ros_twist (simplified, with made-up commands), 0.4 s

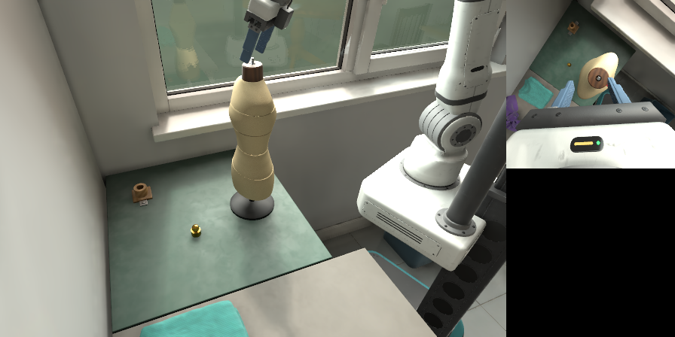R 382 405 486, 34 13 -93, 37 -93 0, 64. Base. Camera -158 886 721, 59 -53 -61, -66 -75 0

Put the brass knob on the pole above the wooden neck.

twist: {linear: {x: -0.028, y: 0.164, z: -0.033}, angular: {x: 0.05, y: -0.15, z: -0.26}}
gripper: {position: 0.049}
cmd_vel: {linear: {x: 0.000, y: 0.000}, angular: {z: 0.000}}
